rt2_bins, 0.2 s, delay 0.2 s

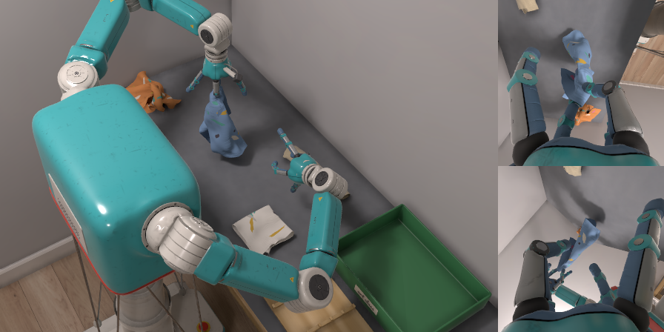R 473 -45 168, 3 90 -43, -100 3 0, 44, tips 0 -29 123, 95 0 110, 0 28 123, -92 0 112. L 406 200 269, 0 -1 -100, -60 -80 1, 0, tips 0 11 121, 75 0 121, 0 1 123, -83 0 119. Base. Camera -270 -937 1484, 37 53 -76, 83 -55 2

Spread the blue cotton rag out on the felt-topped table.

0 128 129 130 137 127 128 166 128 128 128 128 128 128 128 128 128 128 128 128 129 123 140 128 128 109 255 128 128 128 128 128 128 128 128 128 128 128 128 128 128 128
